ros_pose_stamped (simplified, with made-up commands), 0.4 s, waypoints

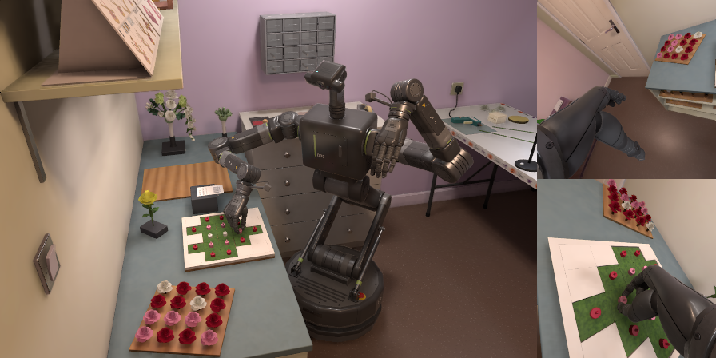R 516 -179 34, -1 4 -100, 100 -3 -1, 4, tips 16 33 124, 16 59 125, 6 45 63, -10 43 56, -22 42 51. L 453 330 420, 0 0 -100, -100 0 0, 96, tips 15 12 123, 21 -106 124, 4 -106 125, -13 -107 122, -28 -104 102. Base. Camera 1548 667 973, -73 -50 -48, -55 83 -3
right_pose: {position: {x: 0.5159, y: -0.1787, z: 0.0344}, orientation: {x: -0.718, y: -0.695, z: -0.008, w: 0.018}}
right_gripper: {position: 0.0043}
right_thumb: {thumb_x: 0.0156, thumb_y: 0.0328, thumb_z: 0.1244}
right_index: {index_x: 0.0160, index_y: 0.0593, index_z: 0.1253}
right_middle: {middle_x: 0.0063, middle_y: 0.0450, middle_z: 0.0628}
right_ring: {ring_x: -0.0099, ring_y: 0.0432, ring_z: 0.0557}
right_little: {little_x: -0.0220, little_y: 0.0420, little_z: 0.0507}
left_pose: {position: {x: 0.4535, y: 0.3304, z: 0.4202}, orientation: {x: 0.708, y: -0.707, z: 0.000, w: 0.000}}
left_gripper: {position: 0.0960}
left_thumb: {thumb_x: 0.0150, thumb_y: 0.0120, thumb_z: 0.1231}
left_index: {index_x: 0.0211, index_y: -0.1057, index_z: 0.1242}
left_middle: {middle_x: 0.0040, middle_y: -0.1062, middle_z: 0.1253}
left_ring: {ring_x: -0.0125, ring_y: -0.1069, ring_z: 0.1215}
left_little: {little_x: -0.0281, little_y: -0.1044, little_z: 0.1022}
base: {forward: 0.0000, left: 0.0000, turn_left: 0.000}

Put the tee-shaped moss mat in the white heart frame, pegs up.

right_pose: {position: {x: 0.5162, y: -0.1794, z: 0.0325}, orientation: {x: -0.719, y: -0.695, z: -0.008, w: 0.017}}
right_gripper: {position: 0.0089}
right_thumb: {thumb_x: 0.0154, thumb_y: 0.0293, thumb_z: 0.1245}
right_index: {index_x: 0.0160, index_y: 0.0626, index_z: 0.1256}
right_middle: {middle_x: 0.0062, middle_y: 0.0445, middle_z: 0.0630}
right_ring: {ring_x: -0.0101, ring_y: 0.0425, ring_z: 0.0560}
right_little: {little_x: -0.0216, little_y: 0.0421, little_z: 0.0507}
left_pose: {position: {x: 0.4534, y: 0.3304, z: 0.4202}, orientation: {x: 0.708, y: -0.707, z: 0.000, w: -0.001}}
